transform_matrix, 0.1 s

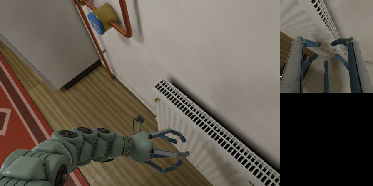R 584 91 838, 50 -63 -60, -53 -77 36, 61, tips 0 -37 191, 35 -11 192, 22 30 192, -22 30 192, -35 -11 192. Camera 438 48 1554, 32 36 -88, 57 -81 -12
matrix: 0.687 -0.530 0.497 0.584 -0.136 -0.766 -0.628 0.091 0.714 0.364 -0.598 0.838; gripper: 0.061; thumb: 0.000 -0.037 0.191; index: 0.035 -0.011 0.192; middle: 0.022 0.030 0.192; ring: -0.022 0.030 0.192; little: -0.035 -0.011 0.192

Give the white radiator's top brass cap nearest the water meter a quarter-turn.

matrix: 0.688 -0.530 0.496 0.584 -0.136 -0.766 -0.628 0.091 0.713 0.364 -0.599 0.818; gripper: 0.062; index: 0.036 -0.012 0.192; middle: 0.022 0.031 0.192; ring: -0.022 0.031 0.192; little: -0.036 -0.012 0.192
